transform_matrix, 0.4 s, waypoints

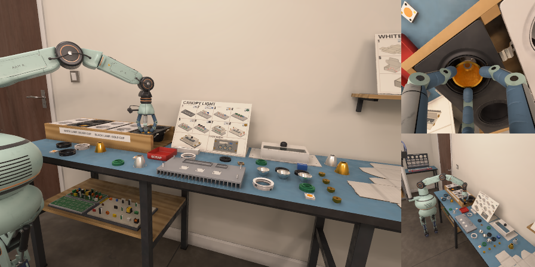R -427 -546 903, 0 0 -100, 46 -89 0, 43, tips 0 -30 147, 26 15 146, -25 14 146. Base. Camera -1078 423 1150, 32 -92 -22, -94 -33 3
matrix: 0.886 0.464 0.005 -0.427 0.464 -0.886 0.003 -0.546 0.005 0.000 -1.000 0.903; gripper: 0.043; thumb: 0.000 -0.030 0.147; index: 0.026 0.015 0.146; middle: -0.025 0.014 0.146
base: 0.000 0.000 0.000

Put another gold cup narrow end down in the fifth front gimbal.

matrix: 0.886 0.464 0.005 -0.427 0.464 -0.886 0.003 -0.546 0.006 0.000 -1.000 0.913; gripper: 0.054; thumb: 0.000 -0.036 0.147; index: 0.031 0.018 0.147; middle: -0.034 0.020 0.147
